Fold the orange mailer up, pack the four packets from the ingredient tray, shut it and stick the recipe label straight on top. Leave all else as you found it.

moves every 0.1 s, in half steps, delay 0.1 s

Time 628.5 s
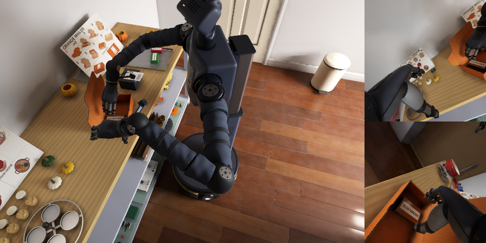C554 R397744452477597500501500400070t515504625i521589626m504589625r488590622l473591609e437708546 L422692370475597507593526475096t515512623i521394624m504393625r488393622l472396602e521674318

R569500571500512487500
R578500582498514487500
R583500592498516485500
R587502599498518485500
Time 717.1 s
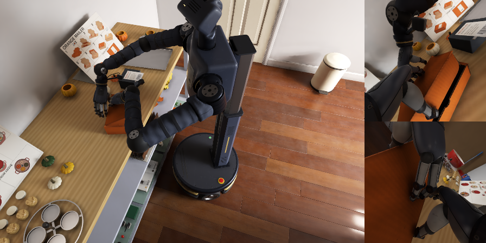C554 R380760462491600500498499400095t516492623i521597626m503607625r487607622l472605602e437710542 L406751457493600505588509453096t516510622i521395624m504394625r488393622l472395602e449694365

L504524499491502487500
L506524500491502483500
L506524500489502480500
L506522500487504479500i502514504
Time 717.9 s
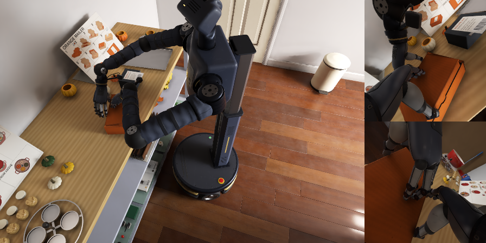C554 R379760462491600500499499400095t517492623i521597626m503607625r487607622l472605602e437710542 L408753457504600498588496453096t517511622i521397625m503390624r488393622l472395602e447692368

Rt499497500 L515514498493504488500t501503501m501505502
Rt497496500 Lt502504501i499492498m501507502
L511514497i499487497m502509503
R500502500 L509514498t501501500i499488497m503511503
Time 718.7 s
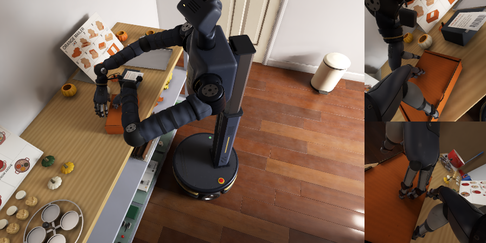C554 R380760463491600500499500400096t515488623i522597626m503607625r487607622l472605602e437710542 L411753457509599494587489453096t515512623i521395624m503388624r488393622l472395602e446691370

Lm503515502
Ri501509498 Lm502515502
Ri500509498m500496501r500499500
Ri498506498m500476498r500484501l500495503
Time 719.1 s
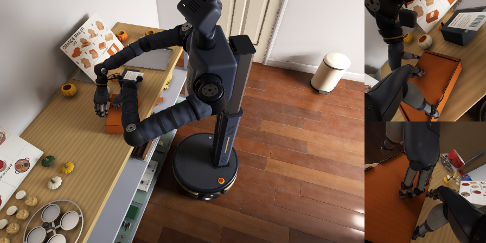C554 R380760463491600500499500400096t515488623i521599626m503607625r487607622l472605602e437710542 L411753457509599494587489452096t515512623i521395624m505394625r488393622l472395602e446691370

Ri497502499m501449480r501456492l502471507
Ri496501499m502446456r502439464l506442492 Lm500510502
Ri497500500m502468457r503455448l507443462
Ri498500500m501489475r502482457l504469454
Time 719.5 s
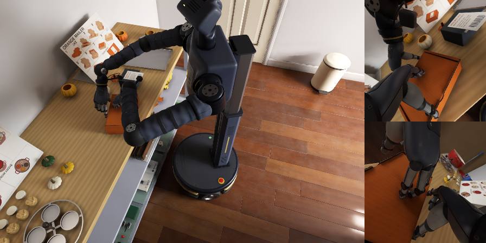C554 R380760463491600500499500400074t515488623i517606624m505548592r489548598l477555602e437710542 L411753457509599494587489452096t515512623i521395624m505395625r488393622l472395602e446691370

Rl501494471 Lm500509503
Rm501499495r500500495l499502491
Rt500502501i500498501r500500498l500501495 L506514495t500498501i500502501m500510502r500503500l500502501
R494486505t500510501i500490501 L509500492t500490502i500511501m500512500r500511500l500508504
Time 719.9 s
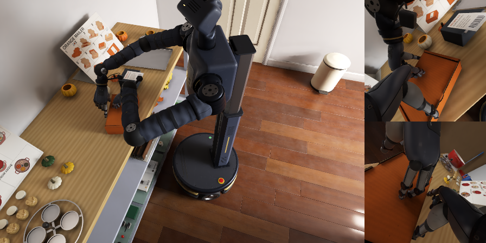C554 R380760463491600500499500400072t515488623i515606624m506543576r490540567l478539563e437710542 L411753457509599494587489452096t515512623i521395624m504395626r488393622l472395602e446691370

R488466511t500512501i500489501 L510478488t500488501i500511501m500511499r500511500l500508504
R486442525t500513501i500487501 L502464486499502496500t500487501i500511500m499509499r500510499
R487426542i500487500 L498466480i500511500m499511500r500511500l500506503
R491428552i500487500 L491472466498506499500i500511500m500511500r500512500l500512503
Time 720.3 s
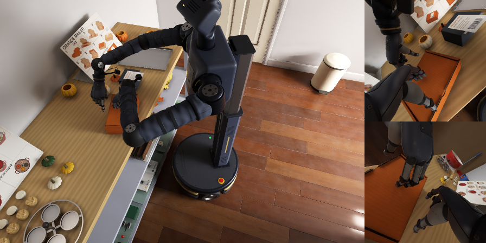C554 R377751467491600500499500400049t515503627i516591626m507543574r490540566l479539559e436707544 L412748455512599494586487452073t515498627i521409626m504409625r488407621l472404606e447688368

R497438553t500502498i500489500 L486476450498510499500t500497498i500504500m500505500r500505500e517472457
R504456543498510501500t500507499i500488500 L480478434500514500500t500493499i500503500m500502500r500504500
R512474529492522506500t500510500i500488500 L475480417500516500500t500495500i500504500m500503500
R523486520486534511500t500511500i500495500 L471482403500520500500t500499500i500501500m500501500r500501500
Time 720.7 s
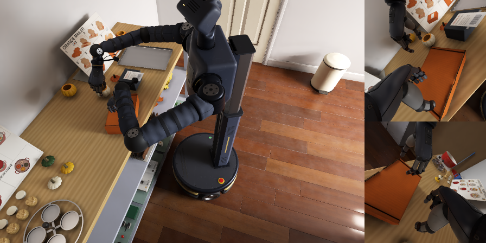C554 R377739477490599499493498400035t515509624i516574625m507543574r490540566l479539559e438701552 L408743442511599492582486444059t515491624i521417626m504417625r488416622l472415609e450683359

R529488515483544514500t500511500i500496500e556500571 L466484392499524502500t500494500i500503500m500502500r500501500
R534492512480552517500t500510500 L460486377498526501500t501480498i499509499m500504499
R536494511476556518500t500500499i500497500 L453490365498530501500t500499500i500499500m500499500
R539496510474558517500t500506499i500491498m500500499r500500499l500500499 L447494350498534501500t500505500i500496500
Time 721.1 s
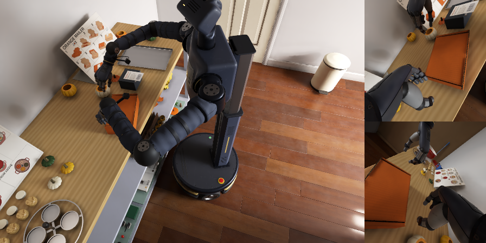C554 R383736480476597491460482410020t515522625i516569626m507543574r490540566l479539559e449701567 L400739416508599489570486430041t515479624i521424625m504421625r488417622l472415609e461680344

R539498508476556516500t499504500i499500500m499500500r499500500l501500500 L445496343498536501500
R535500508479550515500t500508499i500495499m500500499r500500499 L464498391499524502500e517500484
R532502512481546515500t500501501i500504501m500500501r500500501l500500501 L487500459e506498495
R532508518483546514500 L497500497e498496501
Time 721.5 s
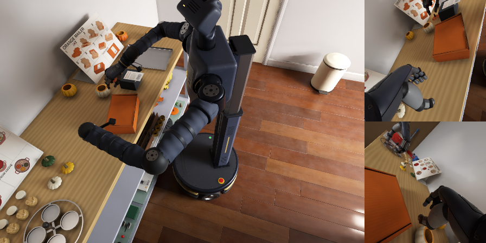C554 R391736482460591487432462437012t515527624i515564625m506543573r490540565l479539559e462707575 L391739389505599488555487418054t515488624i521418625m504418625r488417622l472415609e469681337

R534514519483546514500 Le498496501
R533520516481546513500 L501500504498502499500
R531522514483548516500
R533526514483550516500 L501502498500500500500
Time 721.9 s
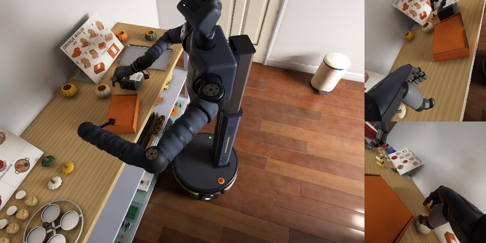C554 R398738486447584491421447469016t515525625i516568626m506543574r490540566l478539560e473720573 L390738390505599487554486417055t515488624i521418625m504418625r488417622l472415609e468681338

R535530517483548514500
R524522511489532509500
R509510505497514503500
hold
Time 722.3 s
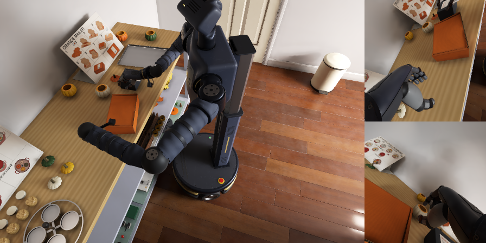C554 R404742489438578498422438498016t515525625i516568626m506543575r490540566l478539560e483735565 L391739390505599487555486417055t515488624i521418625m504418625r488417622l472415609e468681337

hold
hold
hold
hold
L501498498
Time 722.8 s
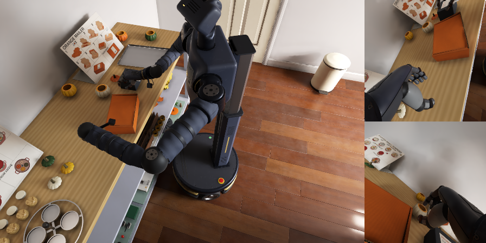C554 R404743489438579499421438498016t515525625i516568626m506543575r490540566l478539560e484736564 L391739390505599487555486417055t515488624i521418625m504418625r488417622l472415609e468681337

hold
hold
R501500498
hold
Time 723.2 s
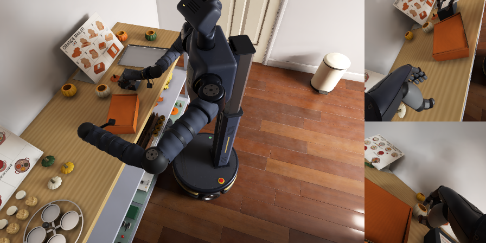C554 R404743489438579499421438498016t515525625i516568626m506543575r490540566l478539560e484736564 L391738389505599487555486417055t515488624i521418625m504418625r488417622l472415609e469681337

R500500500 L499500502 B498500498
R499500502 B492500486
B483500468
R507498506 L505496506 B474501451
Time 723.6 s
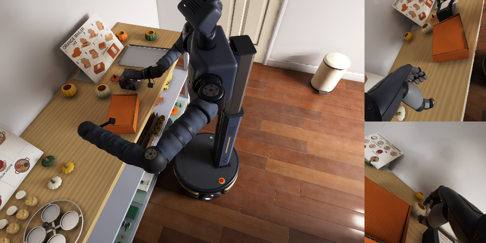C554 R406743492439579501421439500016t515525625i516568626m506543575r490540566l478539560e486736565 L390739393505599487552486416055t515488624i521418625m504418625r488417622l472415609e468681339

B468502441
B467502439
B470502446
B477501458
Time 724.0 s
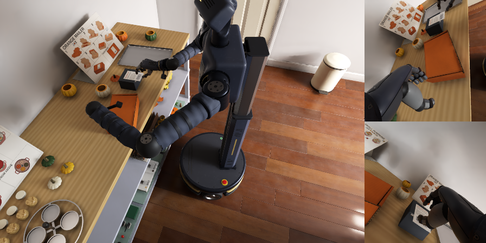C554 R429743515439579511423438514016t515525625i516568626m506543575r490540566l478539560e518735572 L396738421502599486537486408055t515488624i521418625m504418625r488417622l472415609e462681352

B486501475
R495502496 L495504496
L495504496
R494502498
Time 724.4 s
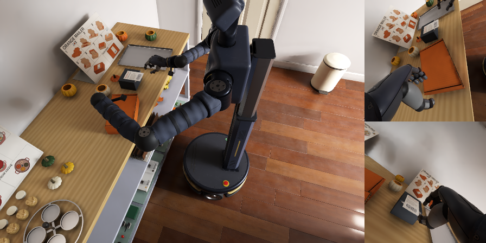C554 R438743522440579515424438519016t515525625i516568626m506543575r490540566l478539560e535736573 L399738430501599486531486406055t515488624i521418625m504418625r488417622l472415609e459681359

hold
hold
hold
hold
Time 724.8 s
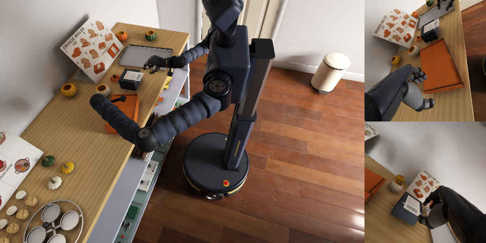C554 R437743522440579515424438519016t515525625i516568626m506543575r490540566l478539560e534736573 L398738429501599486531486406055t515488624i521418625m504418625r488417622l472415609e460681358

L500500500
hold
hold
R487526500503500511500
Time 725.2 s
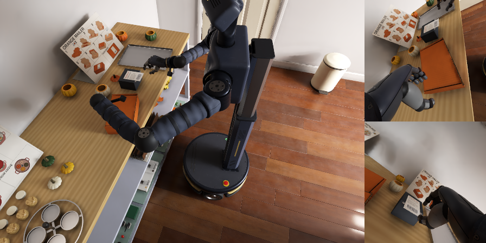C554 R437743522440579515424438519016t515525625i516568626m506543575r490540566l478539560e534736573 L398739429501599486531486406055t515488624i521418625m504418625r488417622l472415609e460681358

R475552501506500523500
R472556502506498521500
R472546504504498516500
R472532504501500511500
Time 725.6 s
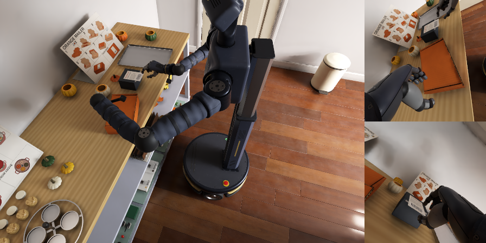C554 R432752522430570518432428516016t515525625i516568626m506543575r490540566l478539560e537739570 L398738429501599486531486406055t515488624i521418625m504418625r488417622l472415609e460681358

R473520506e485504493
R475510507501500502500
R475506507
R477502506
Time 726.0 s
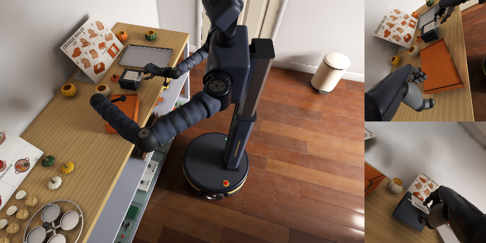C554 R425756523428567518435425516016t515525625i516568626m506543575r490540566l478539560e535740568 L398738429501599486531486406055t515488624i521418625m504418625r488417622l472415609e460681358

R482500505
hold
hold
hold
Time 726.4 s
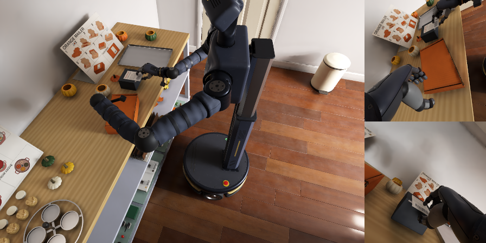C554 R422757524428567518435425516016t515525625i516568626m506543575r490540566l478539560e533741567 L398739429501599486531486406055t515488624i521418625m504418625r488417622l472415609e460681358

hold
Rt500507500i500495500
hold
Rt500507500i500494500
Rt500506500i500494500
Rt500506500i500494500
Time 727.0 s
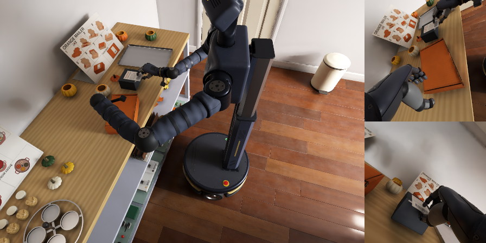C554 R422757524428567518435425516008t515531625i516564626m506543574r490540566l478539560e533740567 L398739429501599486531486406055t515488624i521418625m504418625r488417622l472415609e460681358

Rt500506500i501494500
Rt500506500i501494500
Rt500504499i500497499
R498500501t501506497i501493497m500500499r500500499l501500499
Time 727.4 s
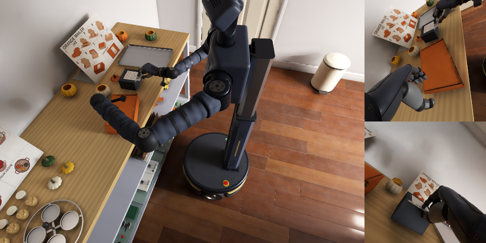C554 R422756524428567518435425516000t515537625i516557626m506543574r490540566l478539560e533740567 L399738429501599486531486406055t515488624i521418625m504418625r488417622l472415609e460681358

Rt501509496i502489496m500500497r500500497l501500497
hold
Rt500505498i501491497m500500497r500500497l501500497
Rm500500497r500500497l501500497
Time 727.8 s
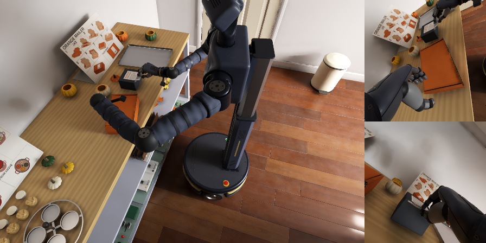C554 R422756524427566518435425516000t516542623i516556626m506544572r490540564l479539557e533740567 L398738429501599486531486406055t515488624i521418625m504418625r488417622l472415609e460681358

Rm500500497r500500497
Rt500505499m500500497r500500497l500500498
hold
Rm500500497r500501497l500500498
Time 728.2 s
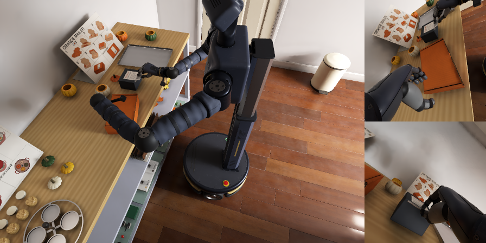C554 R422756524427566518435425516000t515541623i516556626m506544568r490540560l479539554e533740567 L399738429501599486531486406055t515488624i521418625m504418625r488417622l472415609e460681358

hold
Rm500500497l500501498
hold
Rm500501498r499501499l500501499
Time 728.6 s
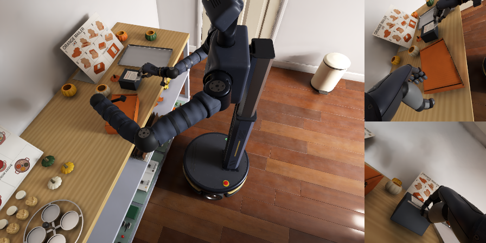C554 R422756524427566518435425516000t515541624i516556626m507544565r490541558l479540552e533740567 L399738429501599486531486406055t515488624i521418625m504418625r488417622l472415609e460681358

hold
hold
Rm500500499r500502499l500501499
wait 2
R502498499
R504490499
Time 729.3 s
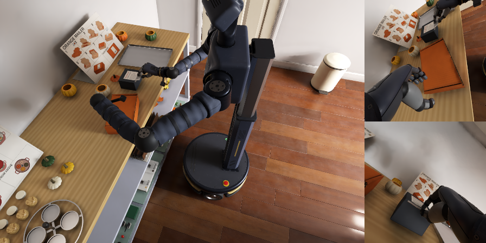C554 R422756524427566518435425516000t515542624i516556626m507545563r490543556l478542551e533740567 L399738429501599486531486406055t515488624i521418625m504418625r488417622l472415609e460681358

R504484499t500504498i502490496
R505480497t500505498
R502476499
R498474501t500506498i501494498
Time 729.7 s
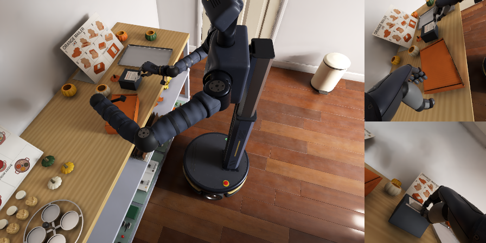C554 R423753524428567518435426516000t515541624i517553624m507545563r490543556l478542551e533740568 L399738429501599486531486406055t515488624i521418625m504418625r488417622l472415609e460681358

R496474501
R494474500
R496472501e487490509
R498470501e486488511
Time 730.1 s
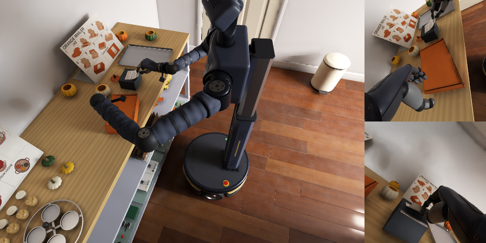C554 R422748524428567518435425516000t515541624i517553625m507545563r490543556l478542551e531739569 L398739429501599486531486406055t515488624i521418625m504418625r488417622l472415609e460681358

R498466499
R500464500
R500462500
R502458501
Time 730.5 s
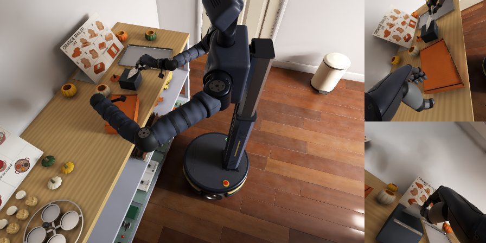C554 R421739524428567518435426516000t515541624i517553625m507545563r490543556l478542551e528737570 L398739429501599486531486406055t515488624i521418625m504418625r488417622l472415609e460681358

R504454499
R507456498
R504474499
hold
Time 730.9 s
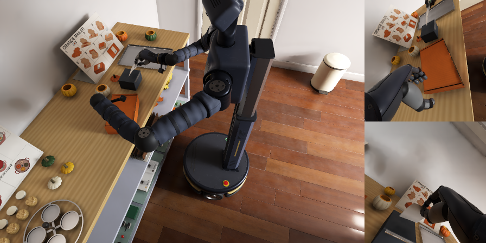C554 R422730524428567518435425516000t515541624i517553625m507545563r490543556l478542551e526736571 L398738429501599486531486406055t515488624i521418625m504418625r488417622l472415609e460681358

R500498500
hold
R495500488500498500500e488500498
R476500432500492500500e454522459
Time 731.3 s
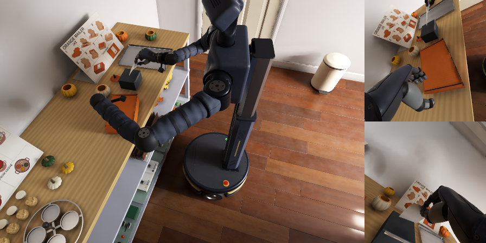C554 R422729524428567518435426515000t515541624i517553625m507545563r490543556l478542551e525735571 L398739429501599486531486406055t515488624i521418625m504418625r488417622l472415609e460681358

R457500372500484500500e423540414
R451500350500482500500e417536400
R454500355500482500500e425524402
R461500371500484500500e437512412
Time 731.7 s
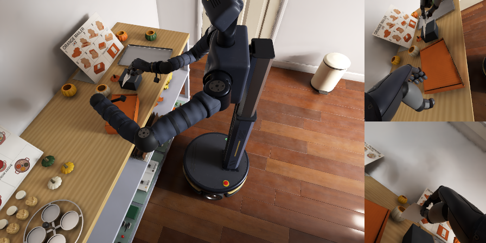C554 R413730497426567510434426508000t515541624i517553625m507545563r490543556l478542551e511742556 L398739429501599486531486406055t515488624i521418625m504418625r488417622l472415609e460681358

R469500388500486500500e448504424
R474500407498488499500e459500435
R476502420498488499500e468498447
R480502435500490500500e477496460
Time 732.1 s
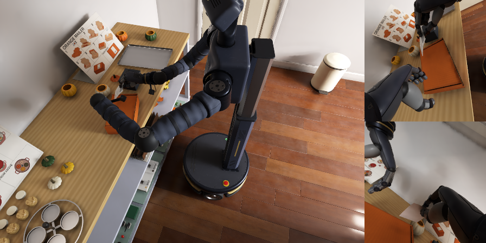C554 R406730473426567502433426502000t515541624i517553625m507545563r490543556l478542551e499743538 L399738429501599486531486406055t515488624i521418625m504418625r488417622l472415609e460681358

R487502452499494502500e482496470
R494506473500496500500e493498483
R497512489t502506498e500502492
R503528497e511508499
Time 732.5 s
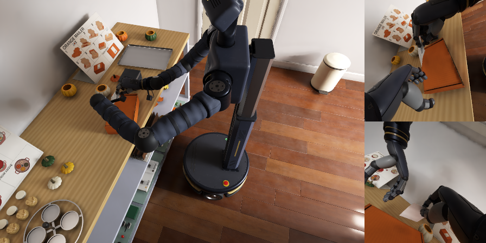C554 R404731463426567500433426499000t515541624i517553625m507545563r490543556l478542551e495743531 L398738429501599486531486406055t515488624i521418625m504418625r488417622l472415609e460681358

R507546498e520512504
R513546500
R520536502
R525534501
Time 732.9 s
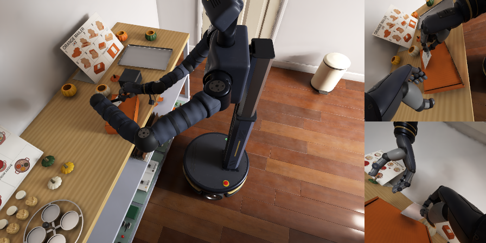C554 R406740463426567499433426499000t516541624i517553625m507545563r490543556l478542551e499745531 L398739429501599486531486406055t515488624i521418625m504418625r488417622l472415609e460681358

R525532501
R523534501
R519532499
R515530500
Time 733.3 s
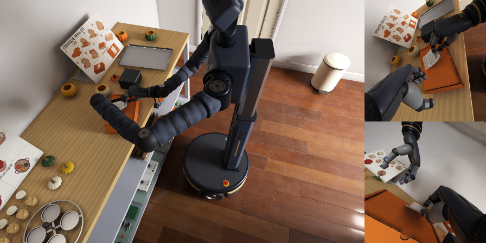C554 R411747463426567499433426499000t516541624i517553625m507545563r490543556l478542551e505748532 L398739429501599486531486406055t515488624i521418625m504418625r488417622l472415609e460681358

R510528501e510504507
R508524500
R506520500
R502512501
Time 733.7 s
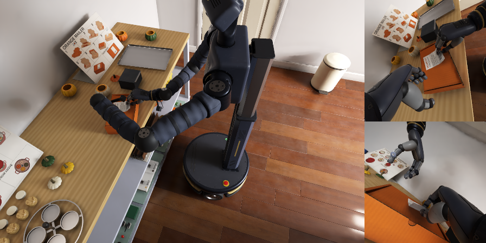C554 R413753463426567499433426499000t516541624i517553625m507545563r490543556l478542551e507749533 L398739429501599486531486406055t515488624i521418625m504418625r488417622l472415609e460681358

R500504500
hold
hold
L504538516500498500500
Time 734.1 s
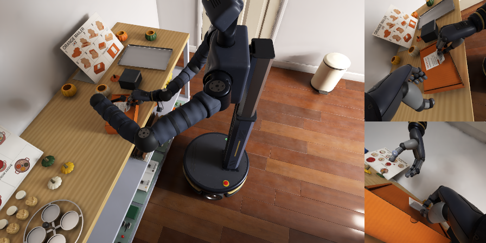C554 R413754463426567499433426499000t516541624i517553625m507545563r490543556l478542551e508749533 L398738429501599486531486406055t515488624i521418625m504418625r488417622l472415609e460681358

L506572527
L506566523
L504540514
R502500501 L504524507
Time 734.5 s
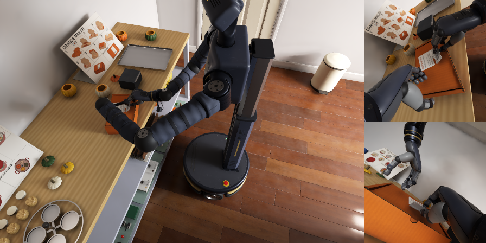C554 R413754463426567499433426499000t516541624i517553625m507545563r490543556l478542551e508749533 L399751433502599486532486406055t515488624i521418625m504418625r488417622l472415609e459686361

R502500501 L505518504
R496496501 L503514503
R491494502 L501510502
R489492501 L500510500
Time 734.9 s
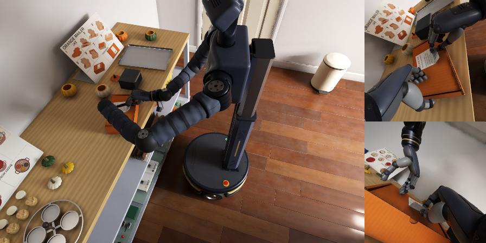C554 R413753463426567499433426499000t516541624i517553625m507545563r490543556l478542551e508749533 L400754435501599486532487406054t515488624i521420625m504418625r488417622l472415609e459688362

R490490499
R488488498 L501508498498500499500i500497500
R488488498
R489488501
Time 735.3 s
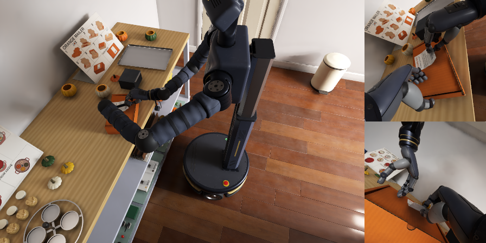C554 R411751463426567499433426499000t516541624i517553625m507545563r490543556l478542551e506749532 L400754435501599487532487406053t515488624i521420625m504419625r488417622l472415609e459689362

R489486501 Li500496500
R487486500 Lm500498500
R487486500
R487486500 Li501495501
